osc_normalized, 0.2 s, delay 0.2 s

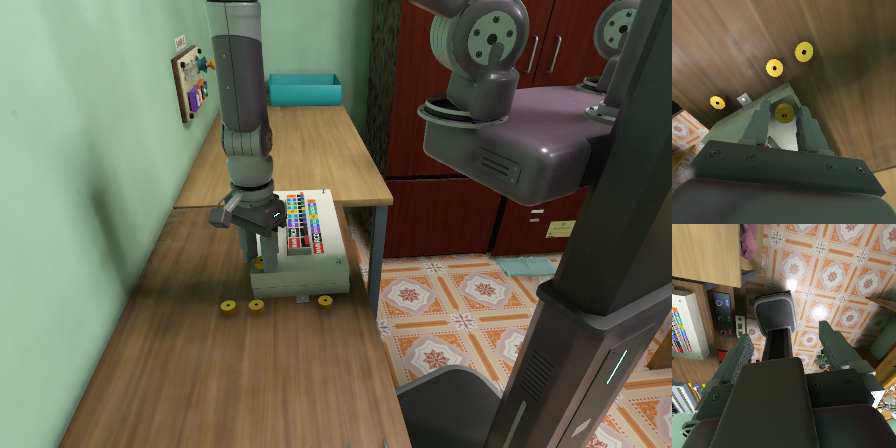R 387 -144 371, 0 0 -100, 0 -100 0, 94. L 195 480 81, 0 -1 -100, 87 49 0, 38. Base. Camera -372 630 502, 75 -40 -52, -46 -89 2

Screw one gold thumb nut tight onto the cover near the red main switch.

[0.000, 0.000, 0.000, 0.000, 0.000, 0.000, -1.00, -0.001, 0.001, 0.001, 0.013, 0.003, 0.616, 0.20, 0.000, 0.000, 0.000]
